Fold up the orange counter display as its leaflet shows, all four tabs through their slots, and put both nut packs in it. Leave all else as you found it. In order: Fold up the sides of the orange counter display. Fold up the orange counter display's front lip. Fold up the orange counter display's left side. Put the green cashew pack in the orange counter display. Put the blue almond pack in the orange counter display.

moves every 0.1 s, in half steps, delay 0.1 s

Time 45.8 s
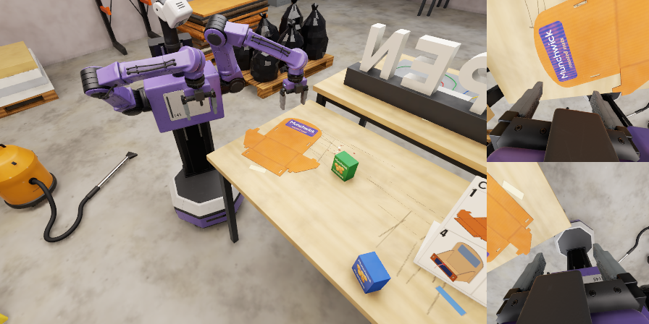C546 R452644459500600500406500467094e370602454 L549670507500600500405500467094e471587518

hold
R500496500 L500494500
R500484500e500484500 L500484500e500484500
R500466500e500466500 L500466500e500466500
R500448500e500450500 L500448500e500450500
R499436502e500444503 L499436502e497446503
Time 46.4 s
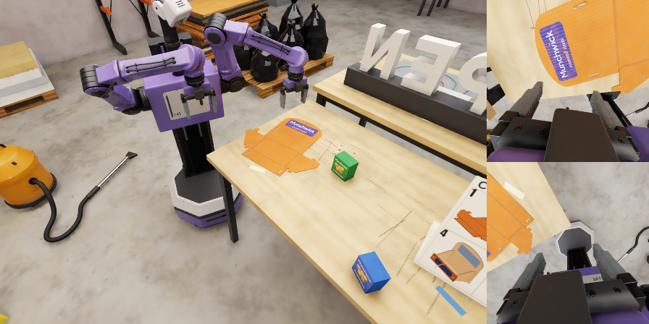C546 R452642459500600500405500467094e370600455 L549668507500600500405500467094e471585518

R500440500e500444503 L500440500e497446503
R500444500e500446503 L500444500e499448502
R500448500e500448500 L500448500e500450500
R500450500e500450500 L500450500e500450500
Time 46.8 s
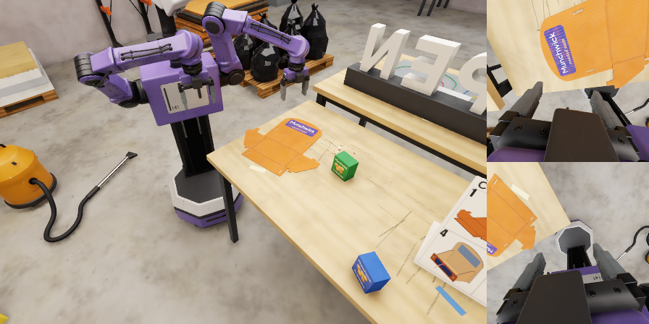C546 R452631459500600500405500467094e370590455 L549657507500600500405500467094e470575519

R500452500e500450500 L500452500e500450500
R500454500e498452499 L500454500e501450498
R500460500e499454494 L500462500e503450497
R500476500e499468494 L500476500e504464495
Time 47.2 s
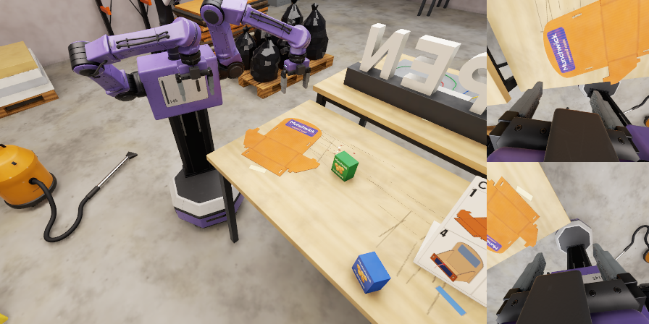C546 R452622459500600500405500467094e370581455 L549648507500600500405500467094e470566519

hold
hold
hold
hold
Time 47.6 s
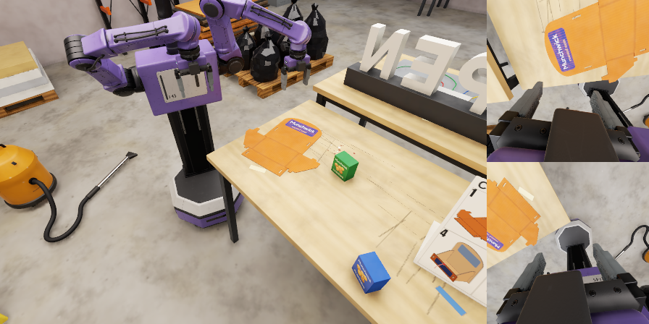C546 R452620459500600500406500467094e370577454 L549645507500600500405500467094e471562518

hold
hold
B500500497
B500500490
B500500481
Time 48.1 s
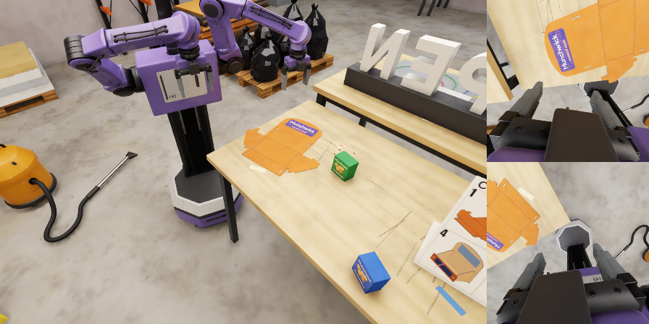C546 R452620459500600500405500467094e369577454 L549645507500600500405500468094e471562518

B500500472
L497498497 B500500463
R497500500 B500500455
B500500448
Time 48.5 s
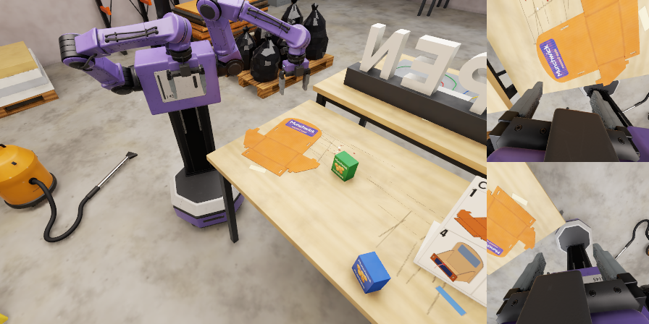C546 R445620456500600500403500476094e363577458 L545645495500600500403500476094e469562514

L498500499 B500500442
R498498499 B500500436
B500500430
B500500425
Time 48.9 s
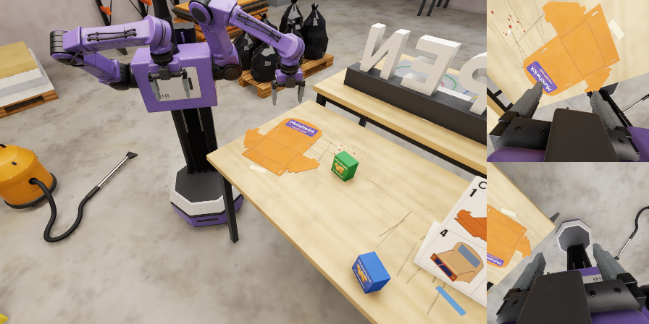C546 R429619453500600500400500493094e350577468 L535645473500600500400500493094e464562506

R497500500 B500500421
B500500418
B500500415
B500500414
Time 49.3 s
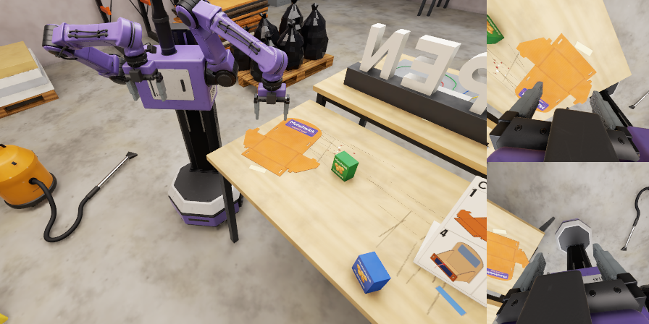C546 R408619452500600500401500517094e335577485 L516645448500600500401500517094e454562496

L498500499 B500500414
B500500414
B500500415
B500500418
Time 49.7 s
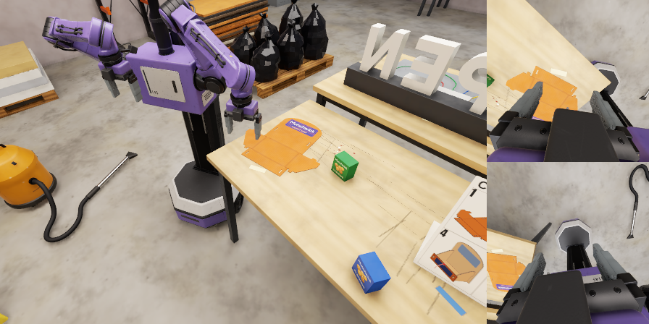C546 R386619457500600500409500541094e323577507 L489645426500600500409500541094e442562488

B500500422
L502498501 B500500425
B500500430
B500500436
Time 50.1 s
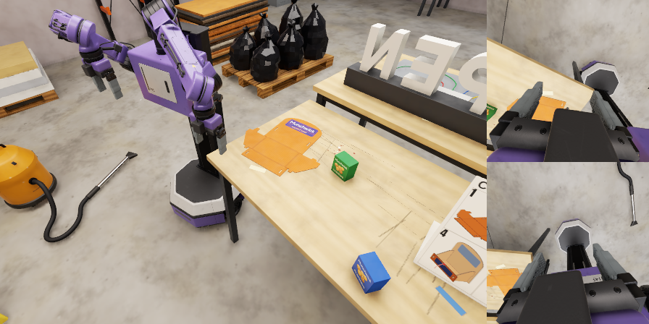C546 R368619466500600500420500560094e318577530 L462645412500600500420500560094e429562484

L502500501 B500500443
B500500449
R503500500 B500500457
B500500465
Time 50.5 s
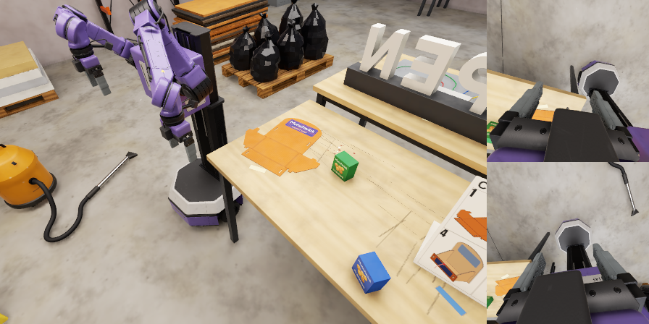C546 R357619475500600500431500572094e317577547 L440645407500600500431500572094e419562483

L503500500 B500500473
B500500482
R501500498 B500500491
L503500500 B501500499
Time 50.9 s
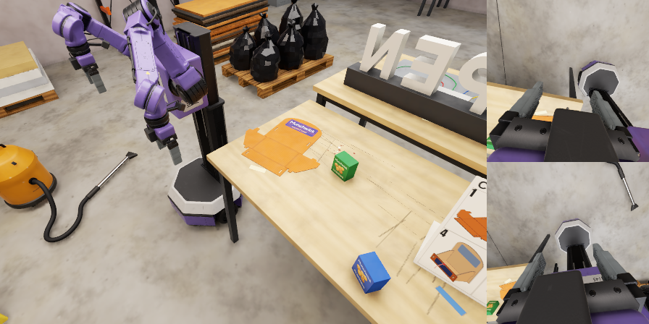C546 R352620480500600500436500577094e318577555 L431645406500600500436500577094e414562483

B505500505
B510500512
B516500518
B521500524
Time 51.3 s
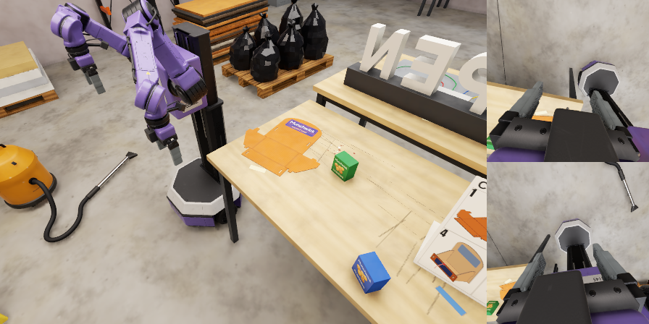C546 R352619477500600500435500576094e317577553 L432645404500600500435500576094e413562481

R500500497 B527501530
L500500500 B532501536
B536501540
B540502544
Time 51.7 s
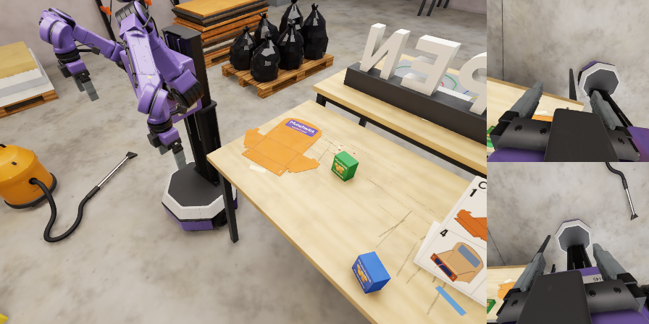C546 R349619463500600500428500569094e308577537 L435645398500600500428500570094e410562474

L501500498 B545502550
B550502553
B554503558
B558503564
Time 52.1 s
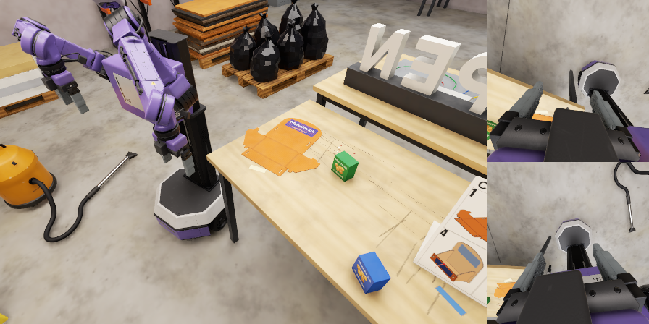C546 R347619441500600500419500558094e297577509 L442645389500600500419500558094e406562461

B561504566
R503500497 B564504569
B567505573
B570505575
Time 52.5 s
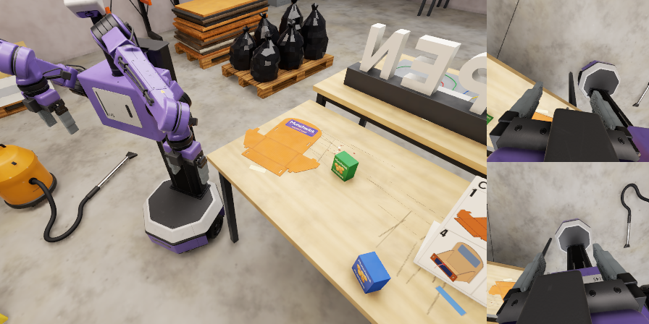C546 R350619410500600500409500541094e287577469 L454645379500600500409500541094e404562443

B572505578
L503502500 B573506579
B575506582
B576506582
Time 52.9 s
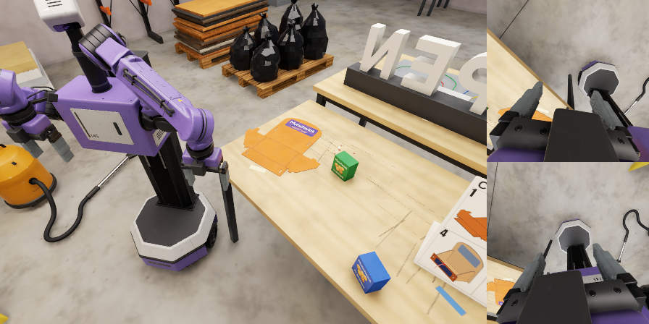C546 R361619377500600500402500519094e287577420 L469645370500600500402500519094e406562421

B577506582
B578506584
B578506584
B577507584
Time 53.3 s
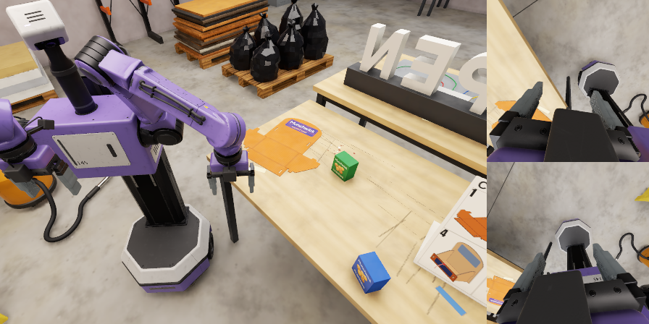C546 R381619345500600500400500494094e298577368 L487645364500600500400500494094e414562399

L502500501 B576507583
B576506580
B574506578
B572506578
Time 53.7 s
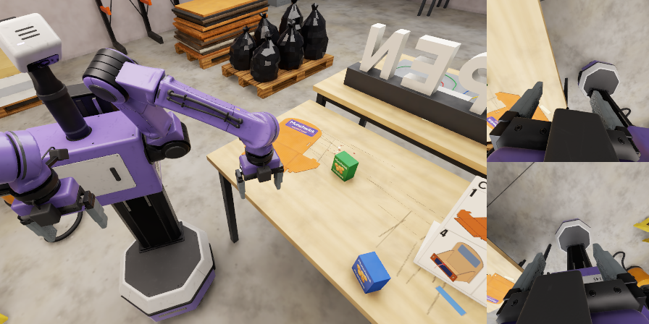C546 R408619319500600500405500470094e322577321 L506645364500600500404500470094e427562379

B570506576
B568505572
B565505569
B561505565
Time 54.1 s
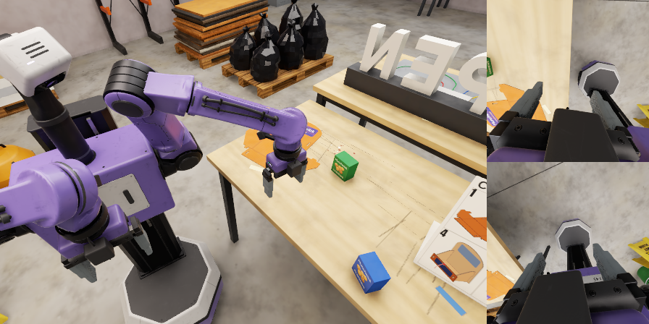C546 R438619301500600500414500450094e353577284 L523645367500600500414500450094e442562364

B558504561
B554504556
L500500500 B551503552
B546503547
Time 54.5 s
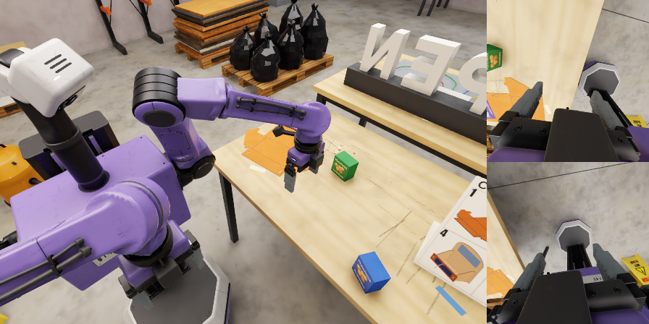C546 R465620292500600500425500434094e386577259 L536645373500600500425500434094e458562355

B542502542
B537502537
B532502531
R497500500 B527501525
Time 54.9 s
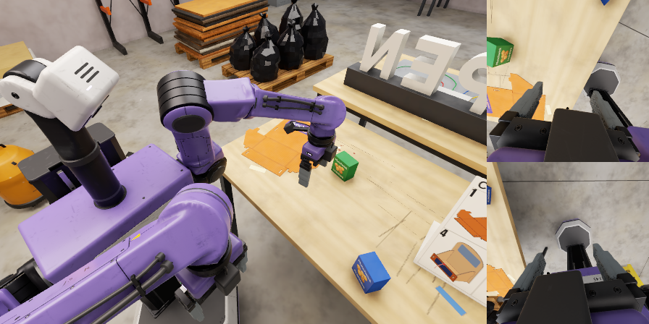C546 R483620289500600500433500426094e412577245 L544645378500600500433500426094e470562350

B523501518
L498498499 B517501514
B512501510
B506501505
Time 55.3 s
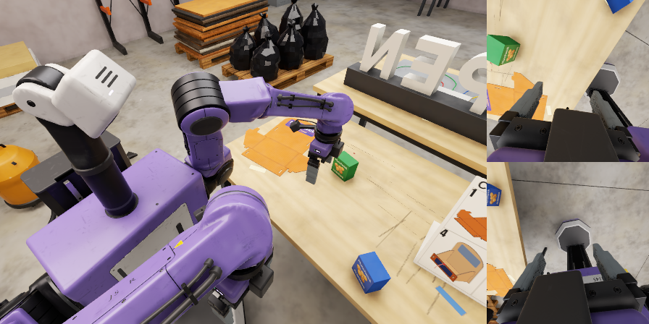C546 R495620288500600500439500421094e427577239 L550645380500600500439500421094e477562348

R496498502 B502501503
B501501507
R497498500 B502501515
B503501522
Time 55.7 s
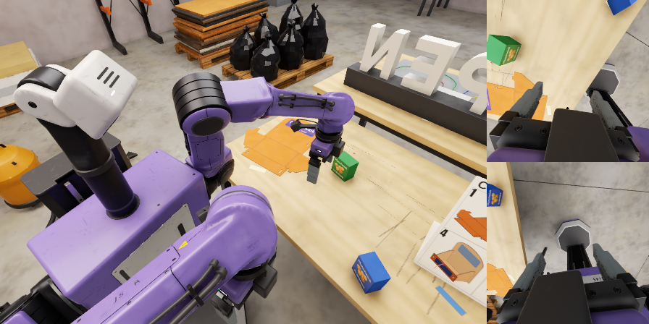C546 R495619288500600500440500420094e429577238 L550645381500600500440500420094e479562347

B504501528
R502500501 B506501533
L499500502 B507501539
B508501544
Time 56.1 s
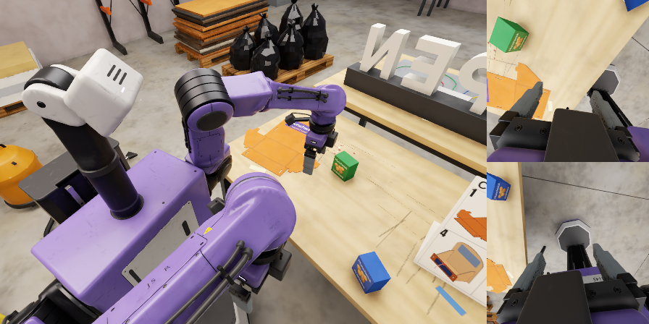C546 R501619294500600500447500415094e438577238 L547645392500600500447500415094e479562351

B509501550
B511501555
B511501560
R502500501 L499500502 B512501565
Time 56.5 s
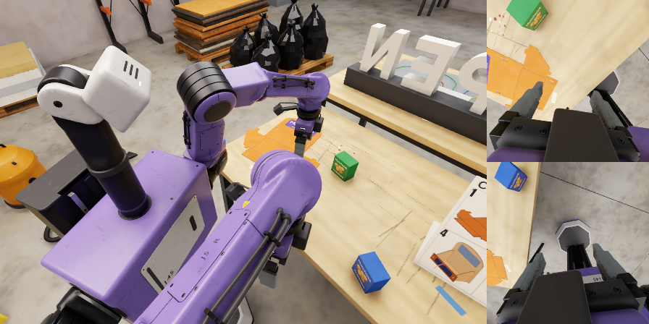C546 R511619305500600500461500408094e456577239 L541645408500600500461500408094e480562357

B512501570
B513502574
R499500502 B514502577
B514502580
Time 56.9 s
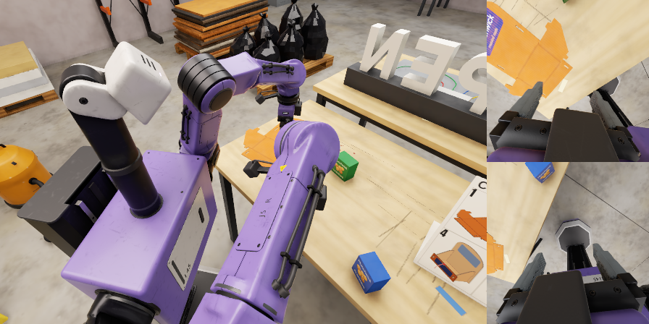C546 R520619322500600500481500402094e480577246 L527645429500600500481500402094e479562366

B514502581
B515502584
B515502586
B515502586
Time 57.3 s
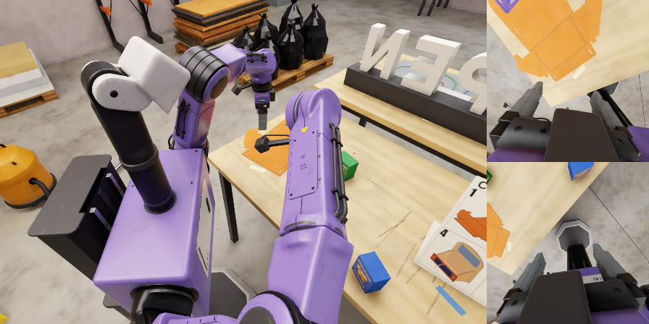C546 R527619343500600500506500400094e506577260 L507645449500600500506500400094e476562376

B515502586
B515502585
B515502583
B514502582
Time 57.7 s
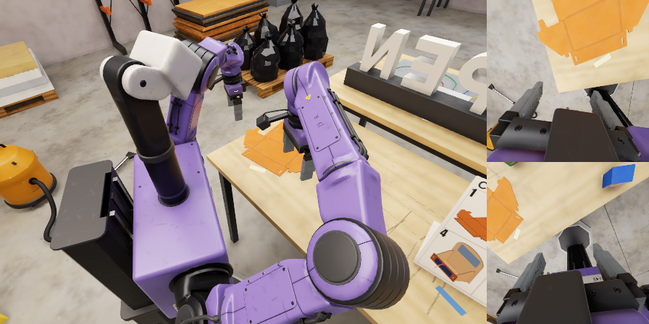C546 R528619364500600500528500404094e529577281 L485645463500600500528500404094e470562385

B514502580
B513502578
B513502575
B512502572
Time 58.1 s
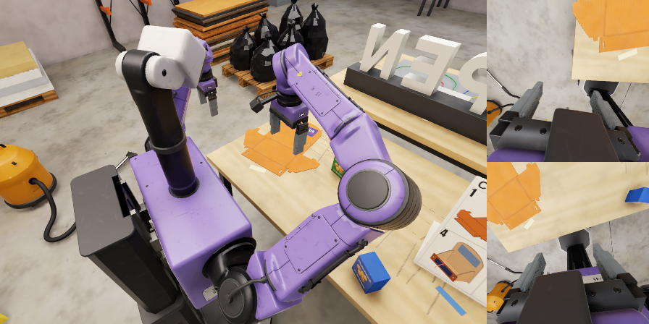C546 R523620388500600500553500415094e545577305 L455645472500600500552500415094e462562392

B512502568
L500500500 B511502563
B510502558
B509502554
